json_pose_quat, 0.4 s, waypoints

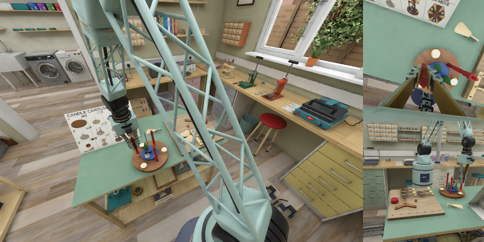R 623 239 134, 2 -1 -100, 17 -99 1, 15. Base. Camera 57 174 758, 69 -32 -65, -42 -91 0
{"arm": {"position": [0.623, 0.239, 0.134], "rotation": [0.006, 0.996, 0.083, 0.008], "gripper": 0.015}, "base": [0.000, 0.000, 0.000]}

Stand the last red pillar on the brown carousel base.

{"arm": {"position": [0.611, 0.237, 0.129], "rotation": [0.001, 0.997, 0.083, 0.000], "gripper": 0.008}}
